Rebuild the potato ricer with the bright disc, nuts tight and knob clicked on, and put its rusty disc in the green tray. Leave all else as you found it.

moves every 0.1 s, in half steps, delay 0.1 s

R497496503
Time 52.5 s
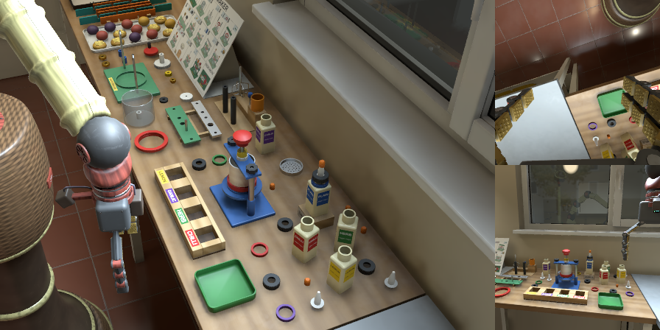C540 R445713435500600499488501599132e379592499

B503500500
B511500500
B519500500
B525500500
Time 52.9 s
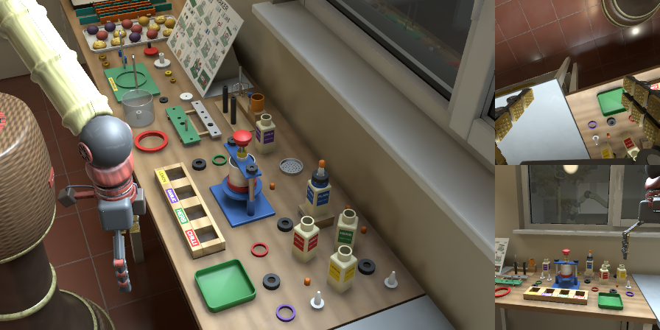C540 R449712435501600499488501599132e384592499

B526500500
B522500500
B513500500
hold
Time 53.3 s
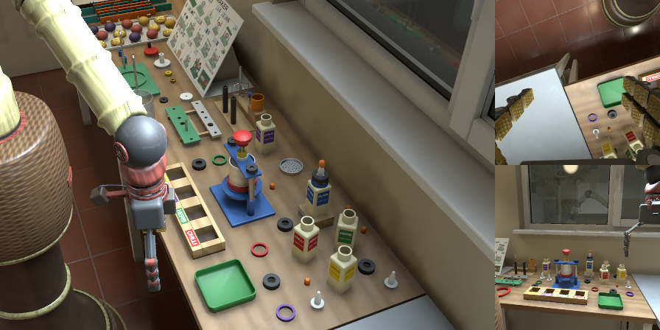C540 R460713436500600499488501599132e392591500

hold
hold
hold
hold
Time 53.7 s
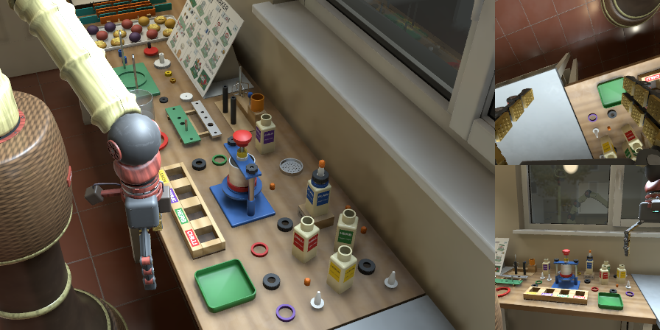C540 R457712436501600500488501599132e392591500

hold
hold
hold
R499496513500506500460
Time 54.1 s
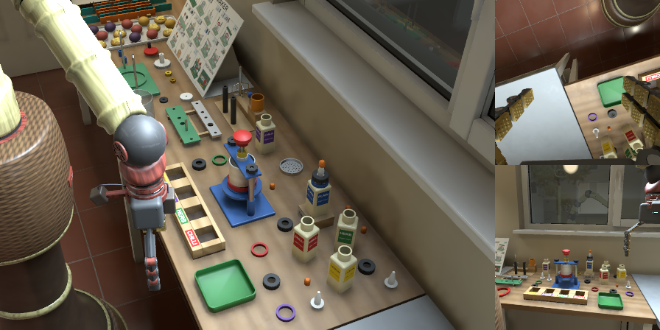C540 R458713436500600499488501599132e392591500

R509496525500514500460
R519496544500524500460
R525496558500532500500
R525496563500536500460
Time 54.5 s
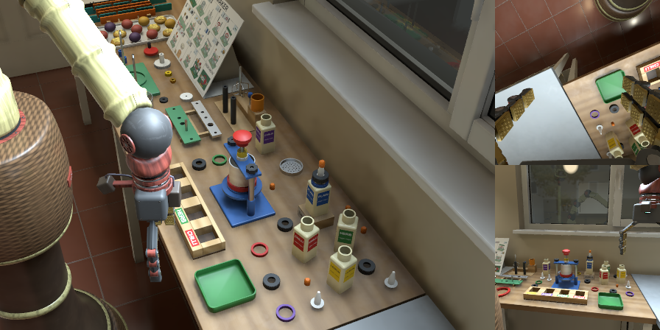C540 R462713445500600499505501600125e394590504

R525494563500538500460
R523494565501538499460
R526496565501538499460
R526496565501538501460
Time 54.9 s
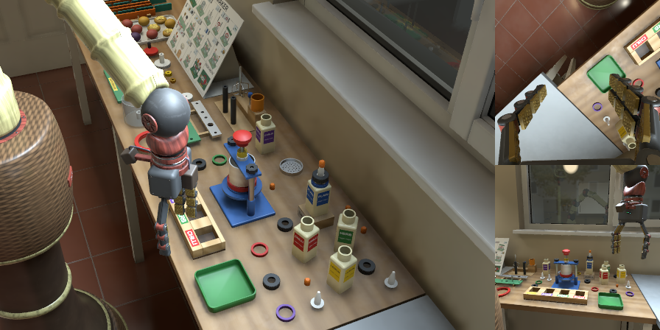C540 R469712458500600499534501594090e395588511

R526496565501536501460
R526496565500536500460
R526494565500538500464
R526494565501538499500
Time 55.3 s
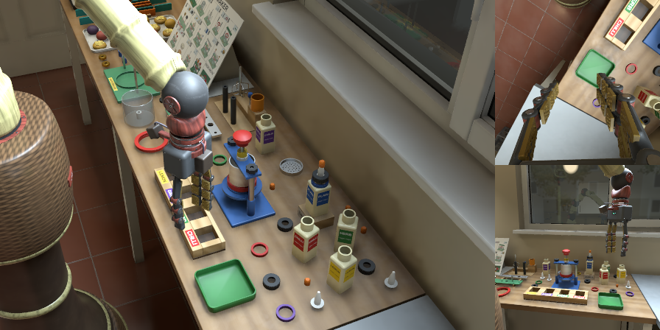C540 R475713472499600499559501581054e398587517

R526494565501538499500
R525496563500538500500
R526496565500538500500
R526496565501538499500
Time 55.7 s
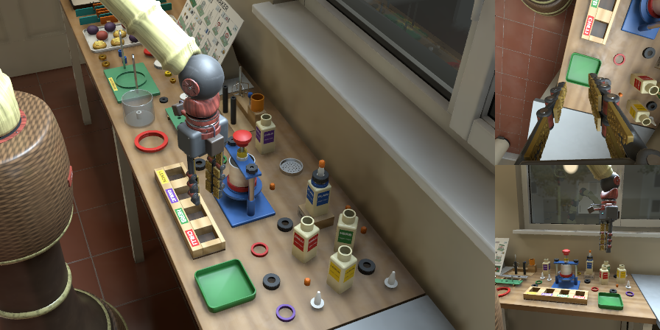C540 R481712486499600499580501560036e400587523

R526496565501538499500
R525496563500538500500
R526496565500538500500
R528494563500538500500
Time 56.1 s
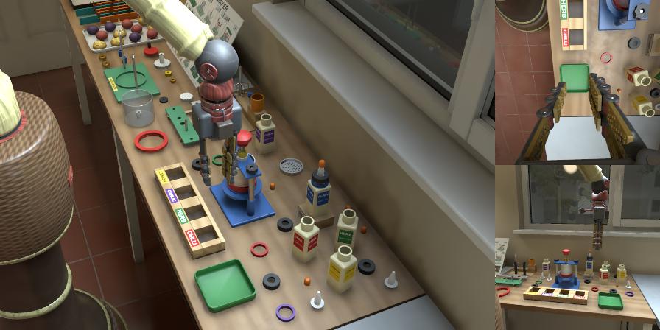C540 R488712500499600499594501534036e403587529

R528494563501538499500
R526496565501538499500
R525496566500538500500
R526496565500538500500
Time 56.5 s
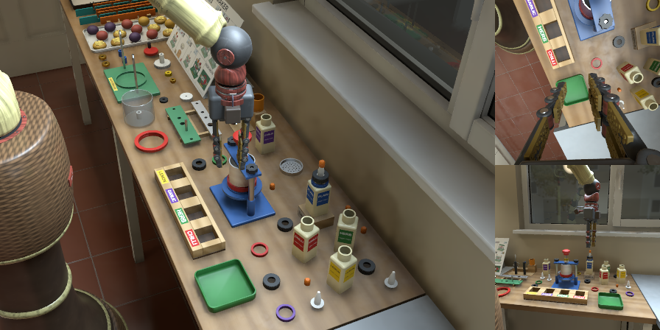C540 R494712514499600500600501506036e407588535

R528496563499538499500
R525496563500538500500
R525496563501538499500
R526496562501538499500
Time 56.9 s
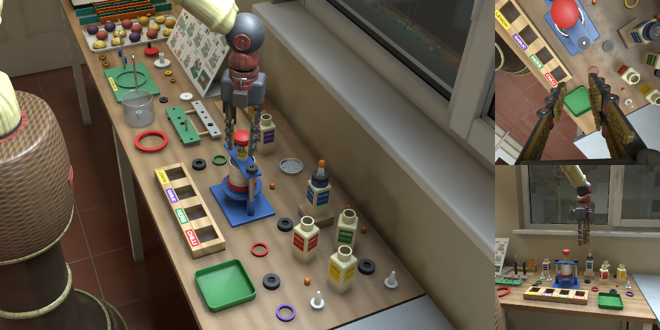C540 R501712528499600500597501477036e410590541

R523496559501536499500
R517496548500526500500
R510494530500518500500
R504496513
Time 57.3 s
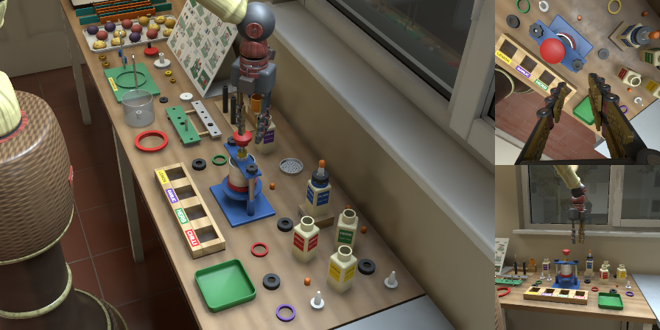C540 R505712538499600499590501457036e413592545

hold
hold
hold
hold
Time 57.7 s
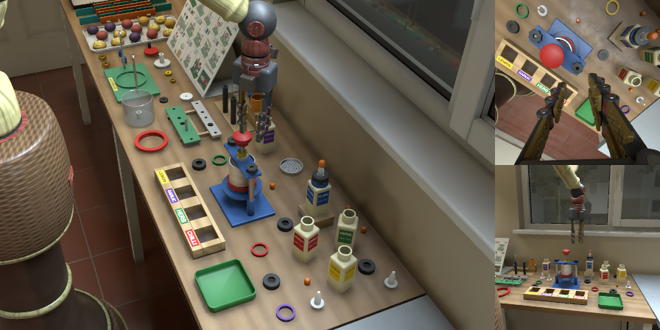C540 R505711538499600500590501456036e413592545

R496496501
R494494500
hold
hold
hold
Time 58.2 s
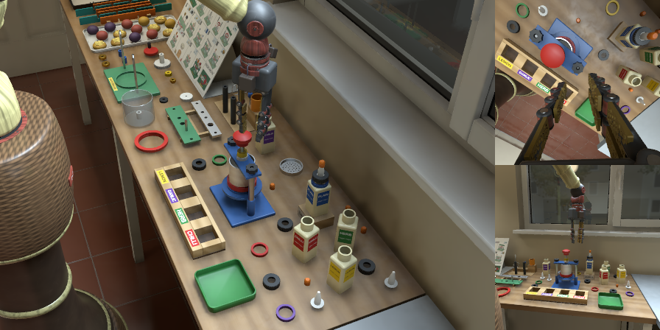C540 R505711538499600500590501456036e413592545

hold
R499504501500506497500
R499516504500510497500
R497536506499514499500
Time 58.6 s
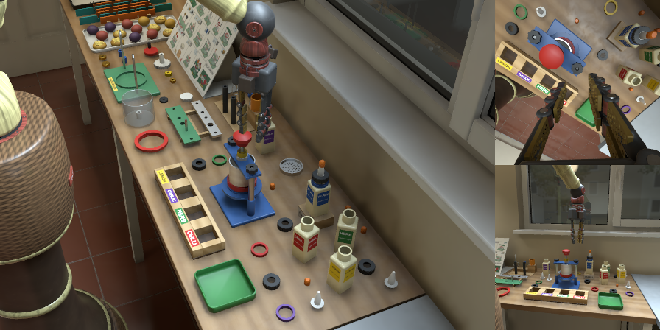C540 R505713539500600500588500453036e413592545

R499558504499516499500
R499576504500512500500
R499584501
R497580500
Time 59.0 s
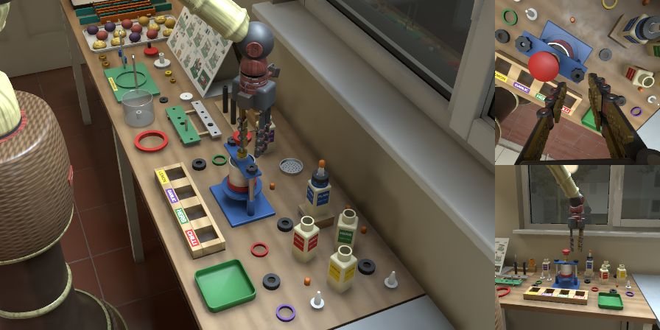C540 R506729540500600500584500446036e419599545

R496568499
R497546500
R497528500500502497482
R497510500
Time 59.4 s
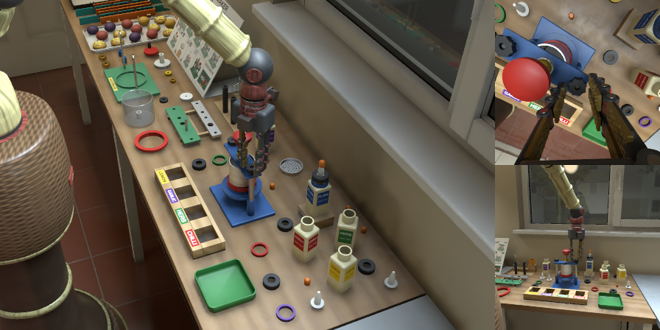C540 R506741539501600500584499445036e423605545

hold
R497494500500502500500
R497496500500496500500
R499498501500456500500
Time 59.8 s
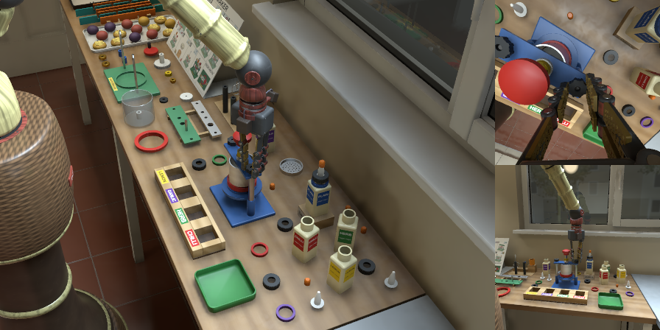C540 R505741539501600500584499446027e423605545

R497498500500412500500
R499498499500392500500
R499498499500388500500
R499498499500390500500
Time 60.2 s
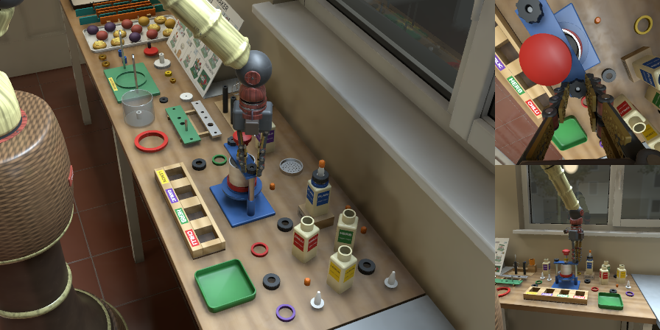C540 R505741540501600500599499516025e423605545

R499498499500390500500
R499496499501390501500
R499496499501398501510
R499498499500438500508
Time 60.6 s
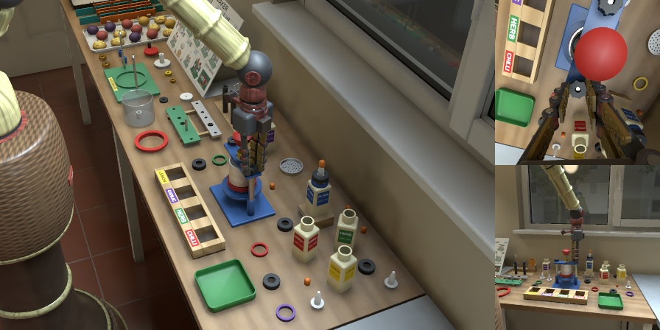C540 R505741539500600500556500583025e424605545

R499498501500488500500
R499498501500544500500
R497496500500586500500
R496496499499604499500
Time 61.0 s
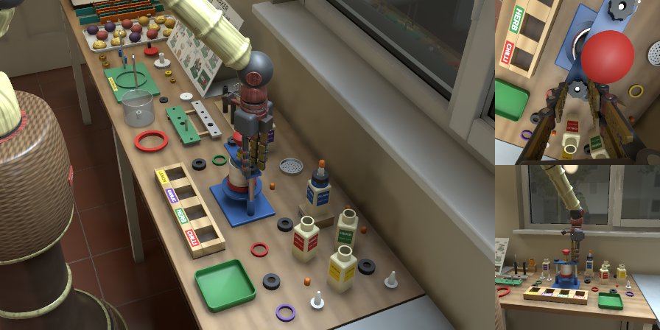C540 R506741540500600500575500567033e424605545

R496496499499606499500
R497496500500606500500
R499496501500608500500
R499498501500608500500
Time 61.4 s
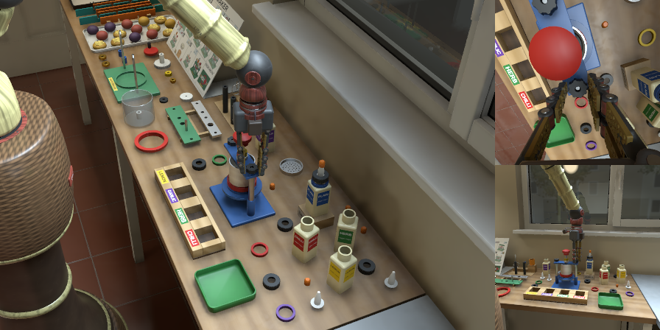C540 R506741539501600500600499492033e423605545

R497498500500600500489
R497496500500564500500
R497496500500526500500
R497496500
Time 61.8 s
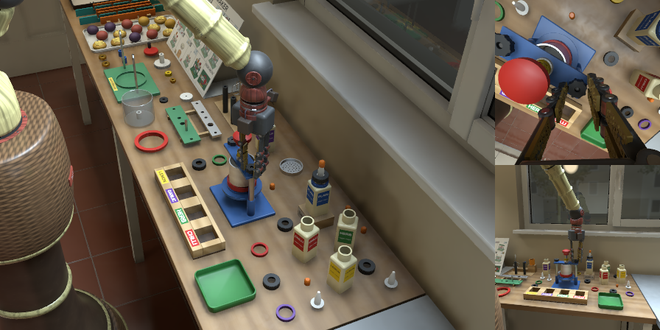C540 R506741540501600500584499445028e424605545

R497496500499496499500
R499496499499456499500
R499496499500412500500
R499496499500392500496
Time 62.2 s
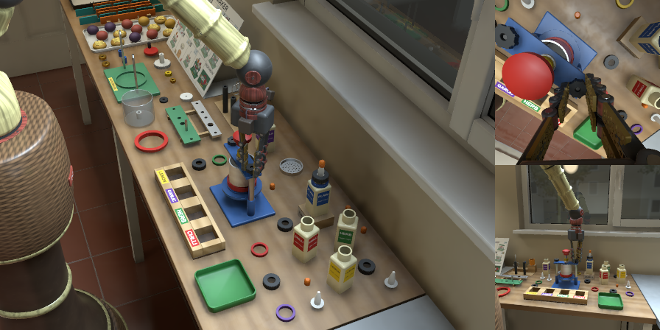C540 R506741540501600499597499475026e423605545

R499496499500390500500
R499496499501390501500
R499496499501390501500
R497496500500390500500
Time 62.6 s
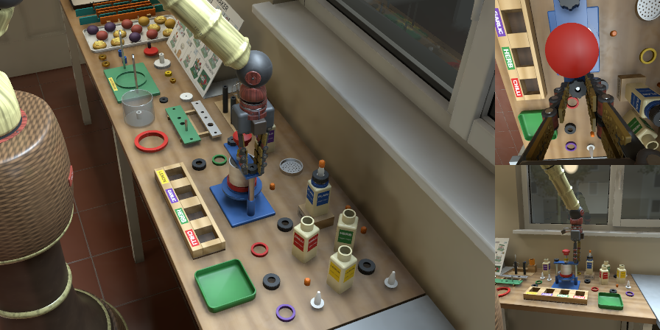C540 R506741539500600500584500555025e424606545

R497496500500398500510
R497496500500438500507
R497496500500488500500
R497496500500544500500
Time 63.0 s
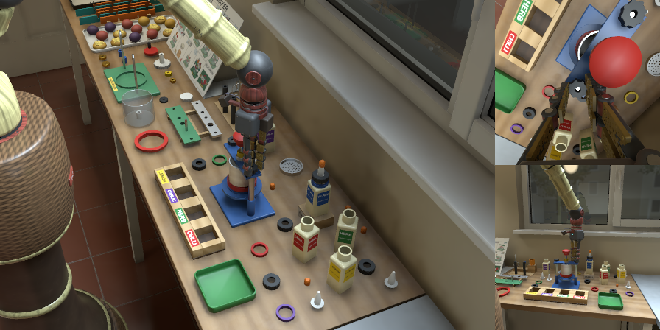C540 R506741539500600500550500586025e423605545

R497496500500586500500
R497496500500604500500
R497498500500608500500
R497498500499608499500
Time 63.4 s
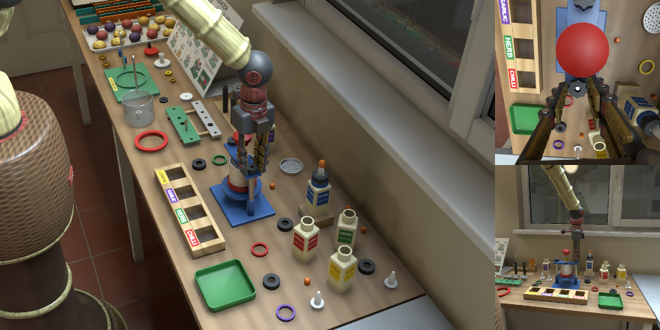C540 R506741539500600500595500532033e423606545

R497498500499606499500
R497496500500606500500
R497496500500600500489
R497496500500564500500
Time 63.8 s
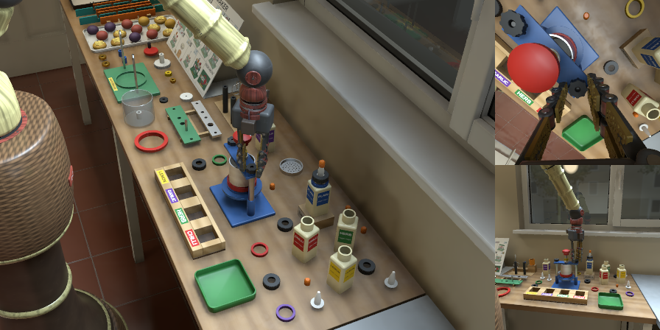C540 R506741539500600500589499455033e423606545

R497496500500526500500
hold
R499496501499496499500
R499498501501456499500
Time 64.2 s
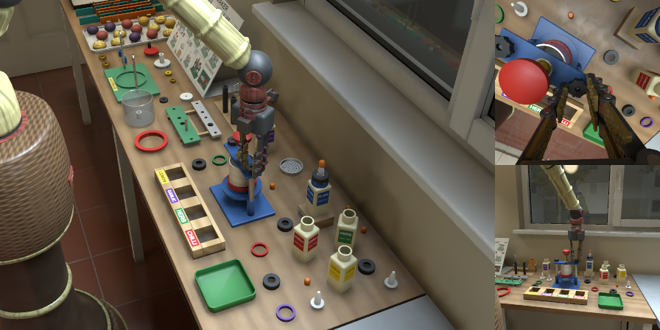C540 R506741539500600500584499445027e423605545

R497498500501412499500
R499496499500394500500
R499496499500390500500
R499496499500388500500
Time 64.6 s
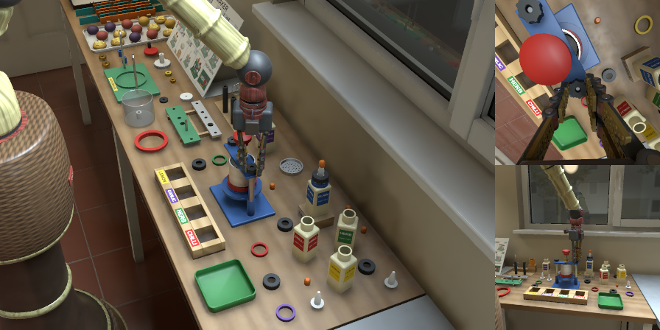C540 R505741540501600500599499516025e423605545

R499496499500390500500
R499496499500390500500
R499496499500398500510
R497496500500438500508
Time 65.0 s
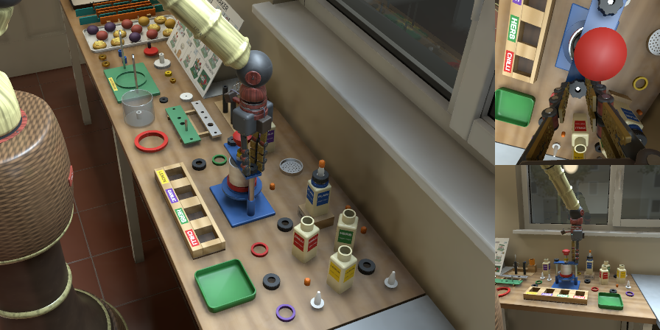C540 R505741539500600500556500583025e423606545

R499496501500488500500
R499496501500544500500
R497496500500586500500
R497498500500604500500
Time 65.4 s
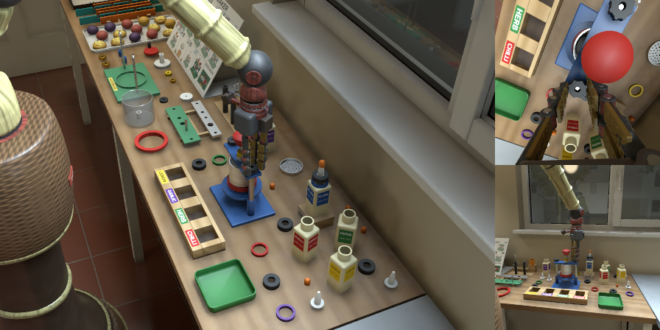C540 R506741540500600500575500567034e423606545

R497498500500608500500
R497496500500608500500
R497496500499606499500
R497496500499606499500
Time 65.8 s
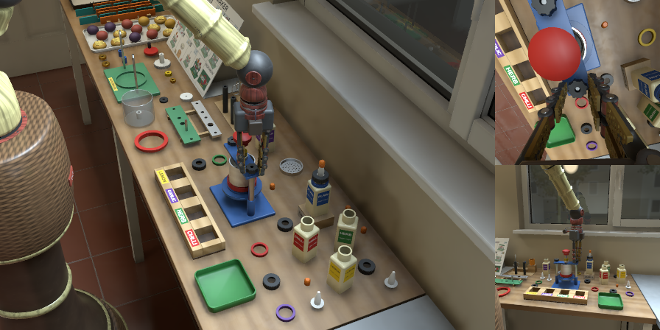C540 R506741539500600500600500502033e423606545

R497498500500600500488
R497496500500566500500
R497496500500528500500
R497496500500508500500
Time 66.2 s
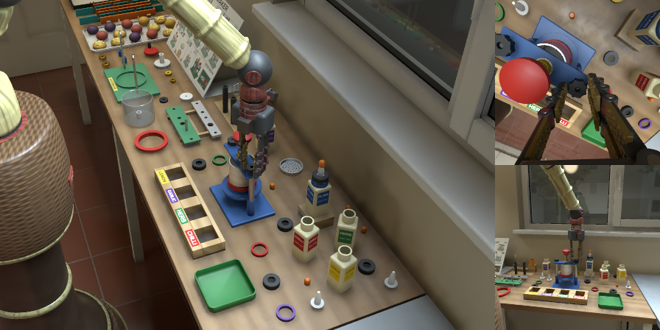C540 R506741540501600500583499445033e423606545

hold
Re511502500
hold
hold
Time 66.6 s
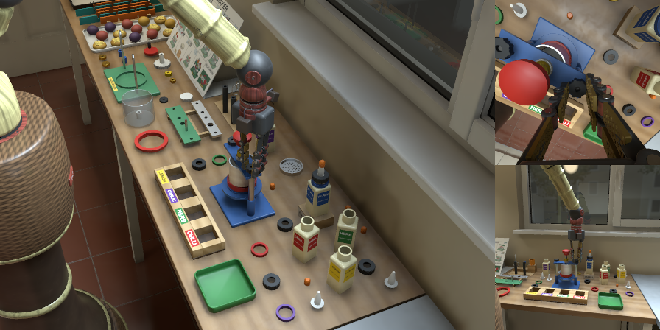C540 R506741539501600500583499444026e423605545

hold
R497496500500454500500
R497496500501408499500
R499496499501390499500
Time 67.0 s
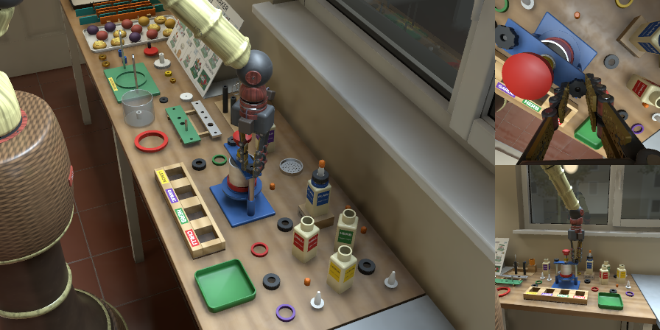C540 R506741540501600500597499475026e423605545

R499496499500390500500
R497496500500390500500
R497496500500390500500
R497496500500388500500
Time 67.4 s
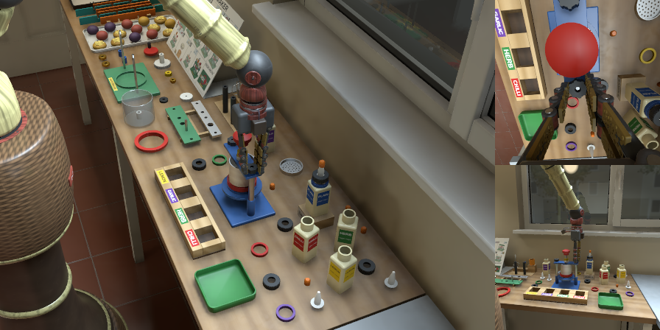C540 R506741539501600500584500555025e423605545

R497496500500396500510
R497496500500438500507
R497496500500488500500
R497496500500544500500
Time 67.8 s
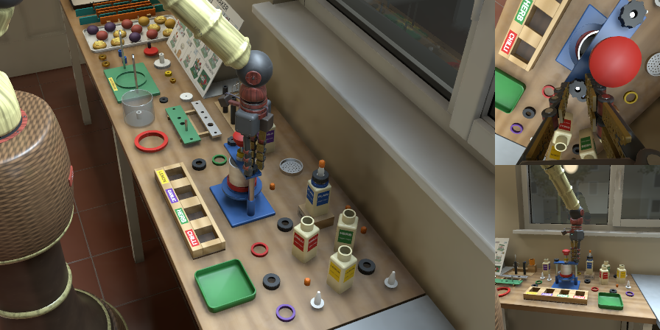C540 R506741539501600500550500587028e423605545

R497498500500586500500
R497498500500604500500
R497498500500608500500
R497496500500608500500
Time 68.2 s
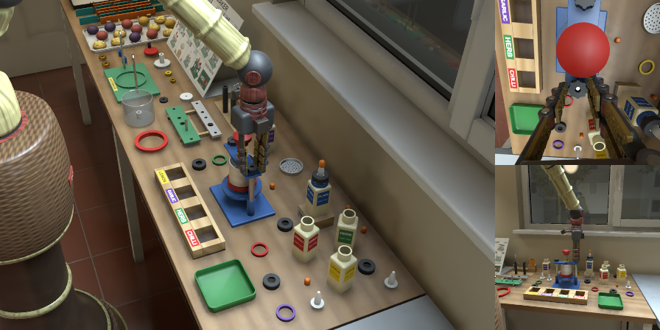C540 R506741539500600500595500532033e423605545

R497496500499608499500
R497496500499606499500
R497496500500600500489
R499496501500564500500
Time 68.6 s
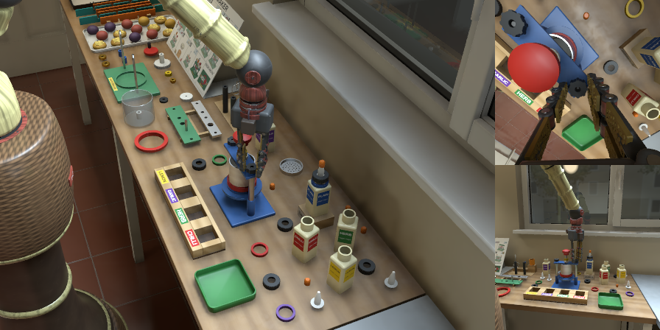C540 R505741539501600500589499455033e423605545

R500496500500526500500
hold
R497496500500496500500
R497496500501456499500
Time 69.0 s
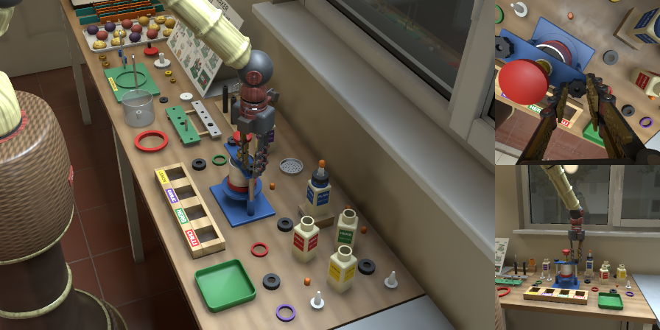C540 R506741540500600500584499446027e423605545

R497496500501412499500
R497496497500392500500
R499496499500390500500
R499496499500390500500
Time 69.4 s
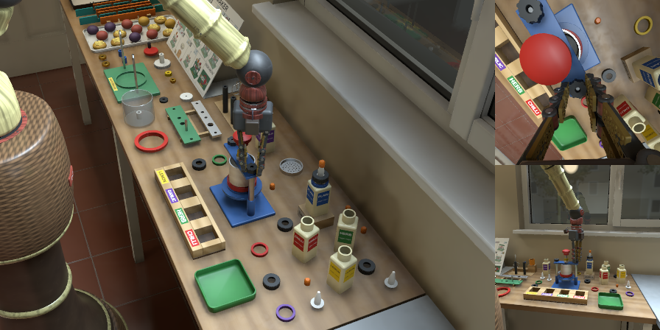C540 R505741540501600500599499516025e423605545

R499496499500390500500
R499496499500390500500
R499496499500396500510
R499496499500438500508
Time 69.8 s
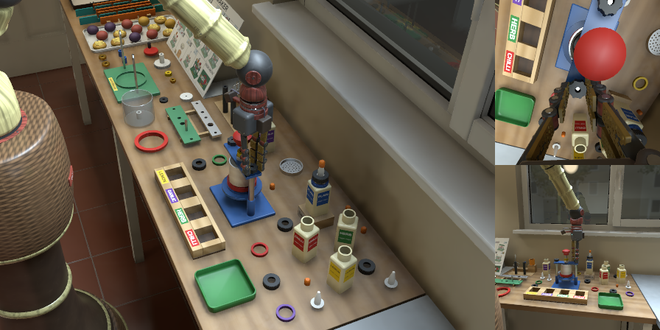C540 R505741540500600500556500583025e423606545

R499496499500488500500
R499496499500544500500
R497498500500586500500
R497498500500604500500
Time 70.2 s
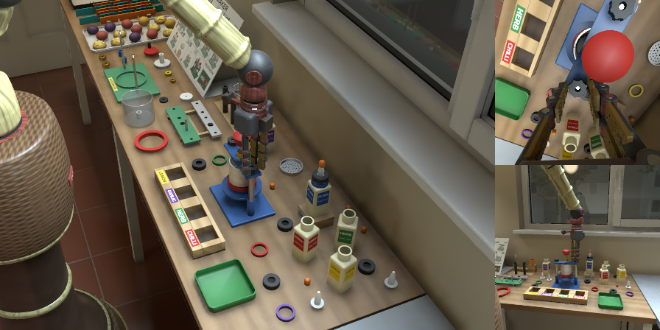C540 R506741539500600500574500567034e423606545

R497496500499608499500
R497496500499608499500
R496496501500606500500
R497496500500606500500
